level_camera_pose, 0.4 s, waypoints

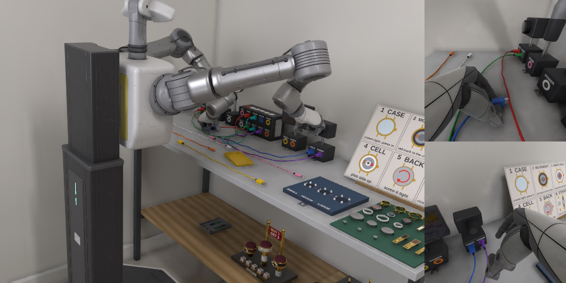R 400 509 1692, 6 81 58, 99 0 -10, 22, tips 15 24 122, 17 77 124, 7 47 80, -11 44 71. L 46 651 2116, 36 81 46, 78 0 -62, 0, tips 18 -39 122, 19 -63 124, 7 -47 80, -11 -44 71. Base. Camera 655, 2 32 95, 100 -6 0
R600627673506581558599500490022t500500500i500500500m500500500r500500500 L512663779536581546578500438000t500500500i500500500m500500500r500500500 B500500500

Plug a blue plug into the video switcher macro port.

L512662779536581545578500438000t501492497i501507497m500500495r500500495
